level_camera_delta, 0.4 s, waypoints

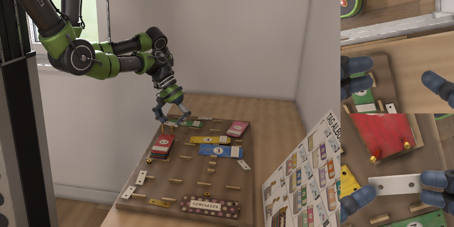R 10 506 1167, 1 100 0, -87 1 49, 45, tips 0 -31 129, 12 31 131, -12 31 131. L -21 451 1435, 0 100 0, 46 0 89, 50, tips 0 34 131, 12 -33 133, -12 -33 133. Base. Camera 583, 0 37 93, 100 -1 0

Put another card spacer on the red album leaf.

R486478473499465499485t500514494i500487496m500489496 L500500500500500500501t500500500i500500500m500500500 B500500500
